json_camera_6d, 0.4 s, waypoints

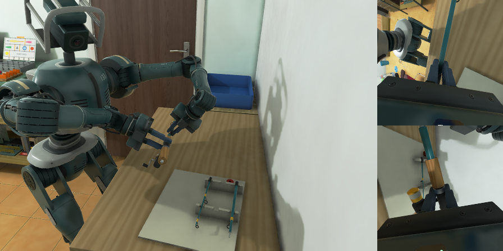R -74 64 984, 89 44 11, 45 -86 -24, 21. L -66 22 1159, -60 53 61, 74 65 17, 10. Base. Camera 699, 3 -90 -44
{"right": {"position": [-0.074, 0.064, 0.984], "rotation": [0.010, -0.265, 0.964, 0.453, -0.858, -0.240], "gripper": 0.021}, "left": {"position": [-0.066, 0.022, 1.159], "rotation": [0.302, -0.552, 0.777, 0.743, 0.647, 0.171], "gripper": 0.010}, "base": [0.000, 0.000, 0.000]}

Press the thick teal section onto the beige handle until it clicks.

{"right": {"position": [-0.075, 0.063, 0.984], "rotation": [0.010, -0.262, 0.965, 0.452, -0.860, -0.237], "gripper": 0.000}, "left": {"position": [-0.078, 0.022, 1.157], "rotation": [0.302, -0.552, 0.777, 0.743, 0.647, 0.171], "gripper": 0.000}, "base": [0.000, 0.000, 0.000]}
